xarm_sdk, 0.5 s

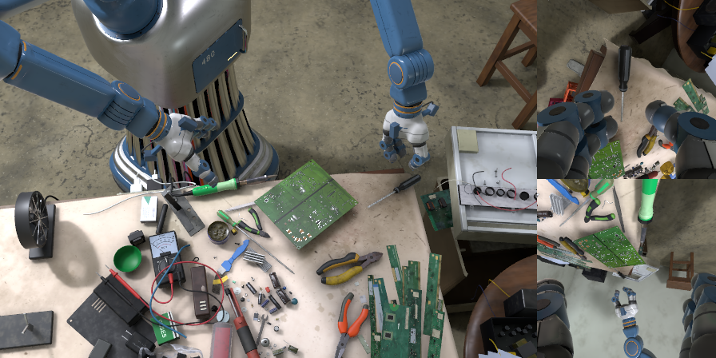R 371 -256 179, 57 41 -71, -71 68 -18, 115, tips 0 -72 116, 15 70 117, -15 70 117. L 688 49 101, 34 -25 -91, 90 -20 39, 27, tips 0 30 117, 15 -21 117, -15 -20 117. Camera 826 -655 1196, -27 37 -89, 78 62 2
right.set_servo_cartesian([370.6, -256.4, 179.1, -166.0, 43.0, -124.3])
right.set_gripper_position(850)
right.move_thumb(0.0, -71.7, 115.7)
right.move_index(15.2, 70.5, 117.4)
right.move_middle(-15.2, 70.5, 117.4)
left.set_servo_cartesian([687.9, 48.6, 101.1, 156.7, 9.1, 73.6])
left.set_gripper_position(202)
left.move_thumb(0.0, 29.6, 117.0)
left.move_index(15.2, -20.5, 117.3)
left.move_middle(-15.1, -20.0, 117.4)

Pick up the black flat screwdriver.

left.set_gripper_position(294)
left.move_thumb(0.0, 47.8, 119.8)
left.move_index(15.2, -15.4, 117.5)
left.move_middle(-15.1, -14.8, 117.5)
